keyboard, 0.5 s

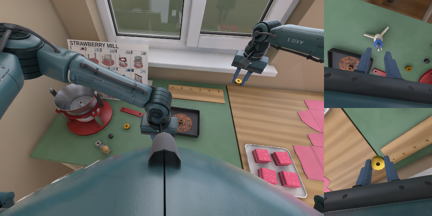R 336 421 471, 1 100 -1, -87 1 49, 27. L -9 482 225, -1 100 0, -100 0 9, 30. Base. Head 1 53. Camera 623, 0 79 61, 100 0 0

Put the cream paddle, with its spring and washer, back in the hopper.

R> x6 L> a1 f13 s1
